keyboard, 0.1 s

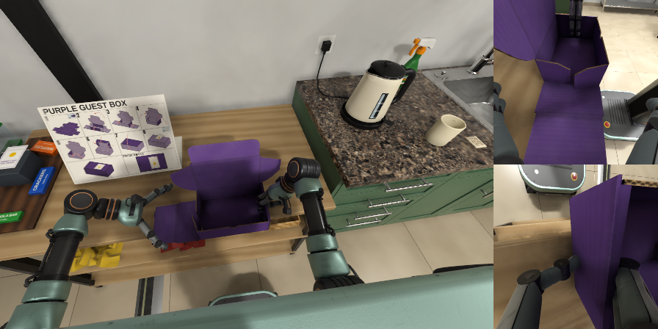R 71 707 324, -38 92 -5, -91 -39 -14, 1, tips 0 -1 137, 12 17 147, -12 17 146. L -243 643 266, 82 56 13, 15 0 -99, 126, tips 0 100 128, 12 -100 130, -12 -100 130. Base. Head -7 54. Camera 1532, 0 81 59, 100 0 0

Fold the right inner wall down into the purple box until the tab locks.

R> w3 x1 L> w4 B -2 0 0.1
